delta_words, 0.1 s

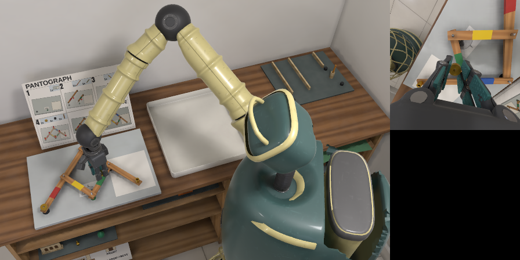R -357 1381 902, 0 100 0, -63 0 78, 23. Base. Camera 1497, 1 78 63, 100 -1 0

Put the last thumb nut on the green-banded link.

R left 3 down 1 near 9 ccw 4 close 8 B500500500
